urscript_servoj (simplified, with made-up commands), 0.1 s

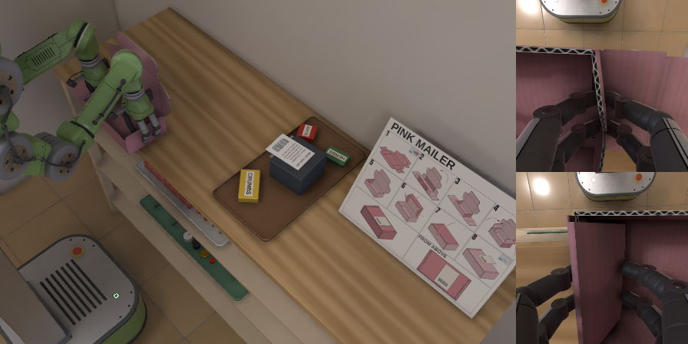R joints -17 -14 39 79 132 131 60, 431 -90 898, 0 0 -100, 2 100 0, 40, tips 18 -29 147, 18 27 147, -18 28 147, -18 -29 146. L joints -12 -11 27 88 135 127 56, 435 121 879, 4 -1 -100, 2 100 -1, 0, tips 18 7 146, 18 -6 146, -18 -6 146, -18 7 146. Torso joints 823. Base. Camera -74 -1092 2110, 42 43 -80, 71 -70 0
right: servoj([-0.2989, -0.2449, 0.6805, 1.3838, 2.3020, 2.2944, 1.0517])
right: rq_move(174)
right: set_thumb([0.018, -0.029, 0.147])
right: set_index([0.018, 0.027, 0.147])
right: set_middle([-0.018, 0.028, 0.147])
right: set_ring([-0.018, -0.029, 0.146])
left: servoj([-0.2151, -0.1937, 0.4709, 1.5358, 2.3518, 2.2174, 0.9770])
left: rq_move(255)
left: set_thumb([0.018, 0.007, 0.146])
left: set_index([0.018, -0.006, 0.146])
left: set_middle([-0.018, -0.006, 0.146])
left: set_ring([-0.018, 0.007, 0.146])
set_torso([0.823])
set_base([0.000, 0.000, 0.0000])

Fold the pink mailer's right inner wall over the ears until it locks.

right: servoj([-0.2984, -0.2423, 0.6810, 1.3810, 2.3017, 2.2959, 1.0498])
right: rq_move(177)
right: set_thumb([0.018, -0.028, 0.146])
right: set_ring([-0.018, -0.028, 0.147])
left: servoj([-0.2162, -0.1884, 0.4595, 1.5273, 2.3634, 2.2029, 0.9863])
left: set_thumb([0.019, -0.007, 0.138])
left: set_index([0.018, 0.015, 0.134])
left: set_middle([-0.018, 0.015, 0.134])
left: set_ring([-0.018, -0.017, 0.133])
set_base([0.000, 0.000, -0.0001])
